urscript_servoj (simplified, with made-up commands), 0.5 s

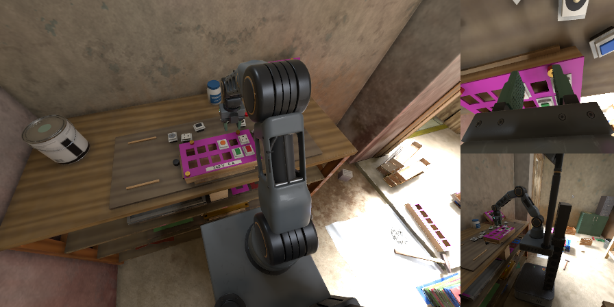R joints 3 30 98 0 52 3, 533 -24 107, -1 0 -100, -10 -100 0, 46. Torso joints 510. Base. Camera 9 145 677, 55 -17 -82, -30 -96 0
servoj([0.0519, 0.5302, 1.7136, 0.0036, 0.9062, 0.0442])
rq_move(131)
set_torso([0.510])
set_base([0.000, 0.000, 0.0000])

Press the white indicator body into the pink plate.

servoj([0.1762, 0.8087, 1.3425, 0.0057, 0.9929, 0.0182])
set_base([0.000, 0.000, 0.0003])
